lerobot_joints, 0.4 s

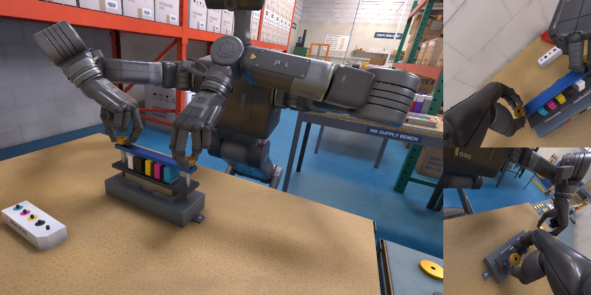R joints 102 37 -76 86 123 -87 -60, 485 -105 941, 0 0 -100, -39 92 0, 20, tips 14 29 124, 24 64 125, 6 64 125, -10 42 56, -22 41 51. L joints 111 36 -84 119 67 -90 79, 487 84 942, 0 0 -100, -100 6 0, 20, tips 15 -29 124, 24 -64 125, 6 -63 125, -10 -41 57, -22 -41 51. Torso joints 174. Base. Camera 884 333 1161, -84 -38 -38, -44 89 9
{"right_j1.pos": 101.7, "right_j2.pos": 36.8, "right_j3.pos": -75.6, "right_j4.pos": 86.2, "right_j5.pos": 122.8, "right_j6.pos": -87.2, "right_j7.pos": -59.6, "right_grip.pos": 21, "right_thumb_x.pos": 14.4, "right_thumb_y.pos": 28.9, "right_thumb_z.pos": 123.9, "right_index_x.pos": 24.0, "right_index_y.pos": 63.7, "right_index_z.pos": 125.2, "right_middle_x.pos": 6.4, "right_middle_y.pos": 64.2, "right_middle_z.pos": 124.6, "right_ring_x.pos": -9.6, "right_ring_y.pos": 41.6, "right_ring_z.pos": 56.3, "right_little_x.pos": -21.6, "right_little_y.pos": 41.0, "right_little_z.pos": 51.4, "left_j1.pos": 111.1, "left_j2.pos": 36.3, "left_j3.pos": -84.0, "left_j4.pos": 118.9, "left_j5.pos": 67.4, "left_j6.pos": -89.7, "left_j7.pos": 78.5, "left_grip.pos": 20, "left_thumb_x.pos": 15.5, "left_thumb_y.pos": -29.2, "left_thumb_z.pos": 123.9, "left_index_x.pos": 24.0, "left_index_y.pos": -64.1, "left_index_z.pos": 125.1, "left_middle_x.pos": 5.9, "left_middle_y.pos": -63.5, "left_middle_z.pos": 124.6, "left_ring_x.pos": -9.6, "left_ring_y.pos": -41.4, "left_ring_z.pos": 56.8, "left_little_x.pos": -21.6, "left_little_y.pos": -41.0, "left_little_z.pos": 51.4, "t1.pos": 174.2, "forward.pos": 0.0, "left.pos": 0.0, "turn_left.pos": 0.0}

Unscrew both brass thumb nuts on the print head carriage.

{"right_j1.pos": 102.4, "right_j2.pos": 27.4, "right_j3.pos": -76.1, "right_j4.pos": 74.1, "right_j5.pos": 126.2, "right_j6.pos": -105.0, "right_j7.pos": -84.9, "right_grip.pos": 6, "right_thumb_x.pos": 16.1, "right_thumb_y.pos": 49.8, "right_thumb_z.pos": 116.9, "right_index_x.pos": 22.0, "right_index_y.pos": 51.7, "right_index_z.pos": 121.3, "right_middle_x.pos": 5.4, "right_middle_y.pos": 55.2, "right_middle_z.pos": 121.6, "right_ring_x.pos": -10.8, "right_ring_y.pos": 43.8, "right_ring_z.pos": 55.1, "right_little_x.pos": -21.2, "right_little_y.pos": 41.0, "right_little_z.pos": 51.5, "left_j1.pos": 118.2, "left_j2.pos": 26.9, "left_j3.pos": -92.0, "left_j4.pos": 113.8, "left_j5.pos": 72.1, "left_j6.pos": -102.5, "left_j7.pos": 108.7, "left_grip.pos": 5, "left_thumb_x.pos": 17.8, "left_thumb_y.pos": -50.5, "left_thumb_z.pos": 116.8, "left_index_x.pos": 22.0, "left_index_y.pos": -53.2, "left_index_z.pos": 122.0, "left_middle_x.pos": 5.6, "left_middle_y.pos": -54.2, "left_middle_z.pos": 120.9, "left_ring_x.pos": -10.6, "left_ring_y.pos": -42.4, "left_ring_z.pos": 55.8, "left_little_x.pos": -21.6, "left_little_y.pos": -42.0, "left_little_z.pos": 50.4, "t1.pos": 173.8, "forward.pos": -0.1, "left.pos": -0.2, "turn_left.pos": 0.0}
